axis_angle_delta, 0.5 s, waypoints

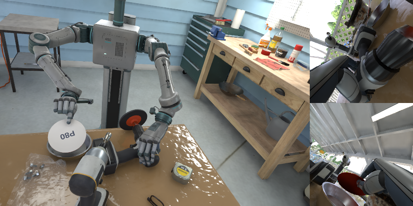R 756 -36 900, 87 22 -43, 42 11 90, 0, tips 16 47 121, 16 59 122, 6 34 73, -8 28 64, -17 31 57. L 807 272 836, 36 17 -92, -71 68 -15, 57, tips 14 -10 123, 21 -82 123, 4 -82 123, -12 -78 120, -28 -78 107. Camera 1346 206 1407, -85 7 -53, -3 98 18

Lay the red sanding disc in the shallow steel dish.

right position: 0.2 -0.1 0.0; rotation: 0.83 0.27 -0.49 0.1; gripper: 0.0; thumb: 0.1 1.2 -0.5; index: 0.2 -1.2 -0.4; middle: 0.0 -0.1 -0.2; ring: 0.0 0.0 -0.1; little: 0.1 0.0 0.1
left position: -0.1 -0.3 -0.2; rotation: 0.82 0.35 0.45 1.2; gripper: 4.2; thumb: 0.2 -3.7 -1.0; index: 0.1 1.6 -0.1; middle: -0.1 1.8 -0.4; ring: 0.1 0.4 0.0; little: 0.0 0.0 0.0
